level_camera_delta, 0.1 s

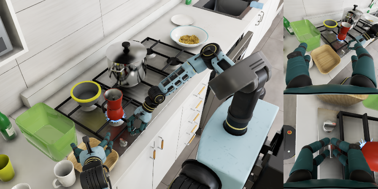R -53 1020 823, -52 81 -28, -76 -29 58, 0, tips 19 -9 130, 19 7 129, -19 13 132, -19 -10 131. L -187 792 571, -20 44 87, 95 -11 28, 112, tips 19 66 131, 19 -66 131, -19 -66 131, -19 66 131. Camera 1067, -1 69 73, 100 1 0

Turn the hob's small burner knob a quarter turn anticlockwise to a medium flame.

R500501501500500500499t500509496i500488494m500479490r500518491 L500500500
